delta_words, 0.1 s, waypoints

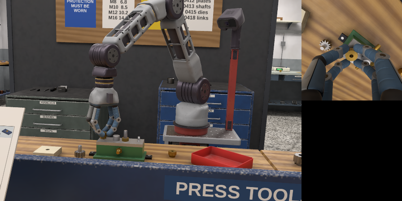R -148 278 996, -1 100 0, 84 1 55, 8, tips 18 -12 146, 18 11 146, -18 11 146, -18 -12 146. Camera 363, 1 17 99, 100 -3 0

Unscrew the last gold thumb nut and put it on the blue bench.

R up 7 cw 30 open 7t500497500i500503500m500504500r500497500
